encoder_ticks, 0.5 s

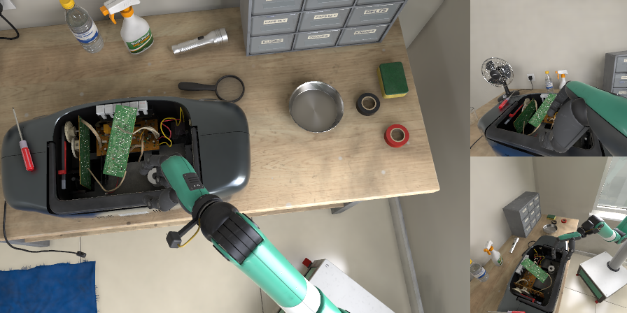R joints 3 16 116 -3 -72 53, 755 2 222, 54 41 -73, 71 -69 14, 25, tips 22 27 154, 23 89 155, 9 54 93. Camera 495 25 1122, 16 -20 -97, -78 -62 0
2078,2227,3371,2015,1226,2649,25,22,27,154,23,89,155,9,54,93

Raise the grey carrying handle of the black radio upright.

2027,2253,3335,1966,1183,2701,25,22,27,154,22,89,155,9,55,93
